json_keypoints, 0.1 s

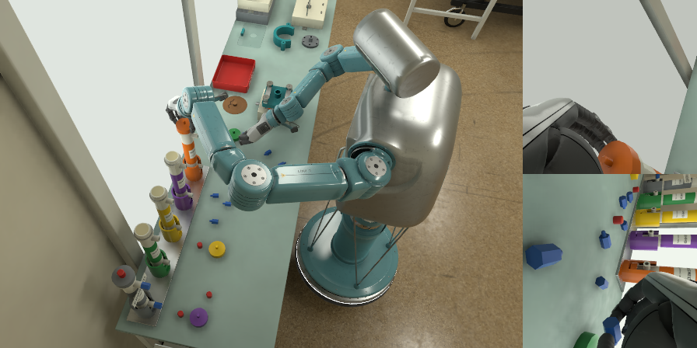R 523 -21 42, 67 -21 -71, 30 96 0, 2, tips 18 34 105, 18 59 107, 6 44 69. L 630 182 282, 0 0 -100, -93 37 0, 44, tips 16 -16 124, 21 -75 125, 4 -75 125. Base. Camera 136 873 1254, 18 -52 -83, -93 -37 3
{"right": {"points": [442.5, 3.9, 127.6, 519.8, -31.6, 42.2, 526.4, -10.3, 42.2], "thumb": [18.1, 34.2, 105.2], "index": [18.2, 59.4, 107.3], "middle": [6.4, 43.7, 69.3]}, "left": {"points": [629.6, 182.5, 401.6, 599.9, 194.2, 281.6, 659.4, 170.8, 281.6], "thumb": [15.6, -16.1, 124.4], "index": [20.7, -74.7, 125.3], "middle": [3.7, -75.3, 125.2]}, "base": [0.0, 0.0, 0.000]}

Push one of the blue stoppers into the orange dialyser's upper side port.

{"right": {"points": [445.0, 36.3, 176.9, 524.7, 11.8, 90.0, 528.3, 31.5, 90.0], "thumb": [18.1, 41.0, 102.5], "index": [19.4, 52.0, 103.5], "middle": [6.4, 43.7, 66.3]}, "left": {"points": [629.7, 182.8, 401.4, 606.9, 191.7, 281.4, 652.5, 173.8, 281.4], "thumb": [16.6, -43.2, 118.4], "index": [20.4, -58.7, 122.2], "middle": [4.7, -66.3, 123.2]}, "base": [-0.1, 0.1, 0.000]}
